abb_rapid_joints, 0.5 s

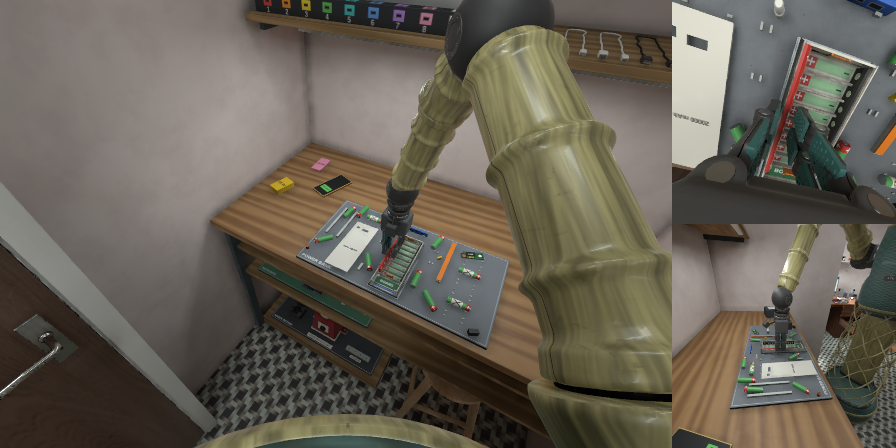R joints 118 1 0 92 0 -26 34, 789 -231 54, 0 0 -100, -57 -82 0, 20. Torso joints 794. Base. Camera 132 -6 797, 72 -5 -69, -7 -100 0
MoveAbsJ [117.7,0.9,-0.2,91.8,0.1,-26.1,34.1], vmax, fine, tool0;
g_MoveTo 20.0;
Set_torso [794.4];
Set_base [0.0,0.0,0.0];

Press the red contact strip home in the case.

MoveAbsJ [116.7,0.3,-0.1,90.6,0.3,-26.3,34.5], vmax, fine, tool0;
